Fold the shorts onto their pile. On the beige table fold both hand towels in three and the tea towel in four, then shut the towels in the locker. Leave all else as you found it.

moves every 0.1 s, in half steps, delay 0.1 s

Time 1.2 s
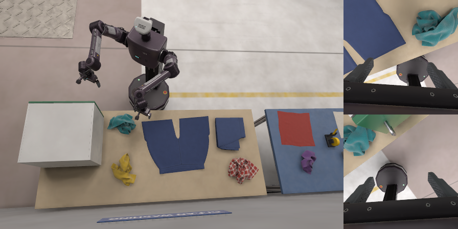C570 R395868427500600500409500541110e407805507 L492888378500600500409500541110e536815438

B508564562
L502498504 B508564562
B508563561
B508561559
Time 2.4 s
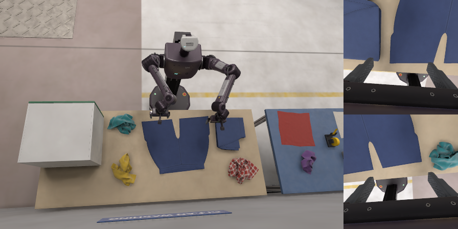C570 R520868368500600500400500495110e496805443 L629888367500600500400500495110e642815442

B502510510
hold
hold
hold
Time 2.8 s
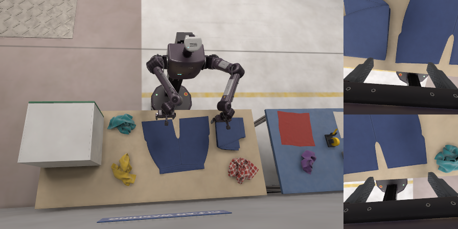C570 R527868366500600500400500493110e504805440 L636888368500600500400500493110e649815444

hold
hold
hold
hold
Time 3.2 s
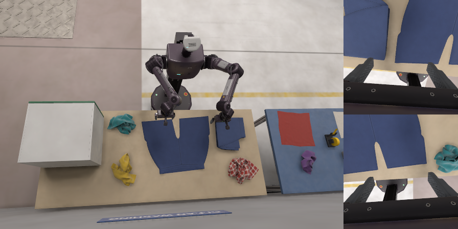C570 R527868366500600500400500493110e504805440 L635888368500600500400500493110e649815444

hold
hold
R498498504 L498496504
R500488504e507492493 L500486504e493492493
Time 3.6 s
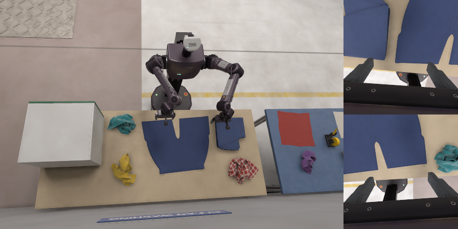C570 R527868366500600500400500493110e504805440 L635888368500600500400500493110e649815444

R500472504e507476493 L500472502e493476493
R498456504e511464493 L498456502e491464493
R498448504e518462494 L498448504e487460493
R498452504e516462495 L498450504e489460493
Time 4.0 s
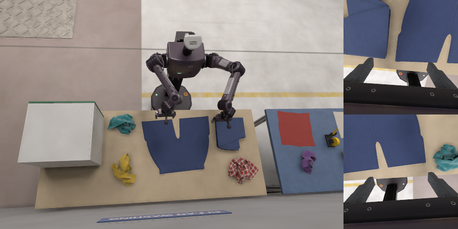C570 R527861366500600500400500493110e504800440 L636881368500600500400500493110e649810444

R500458504e511464493 L498456502e491462493
R500460502e509464493 L498460502e493464493
R498464502e503466492 L500464502e495466492
R498476504e493470491 L500476504e501472492
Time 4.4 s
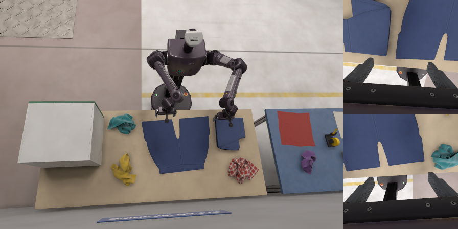C570 R527851366500600500400500493110e505791440 L635871368500600500400500493110e648800444

hold
hold
hold
hold
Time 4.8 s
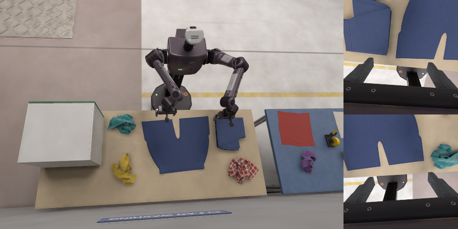C570 R527849366500600500400500493110e503787440 L635869368500600500400500493110e650796444

hold
R498498504 B500499501
B502494504
B504486509
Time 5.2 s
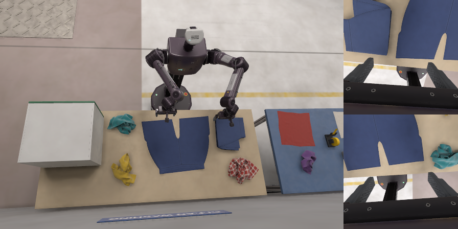C570 R527849366500600500400500492110e504787440 L636869368500600500400500493110e649796444

B507478514
B509471519
B512464524
B514457529
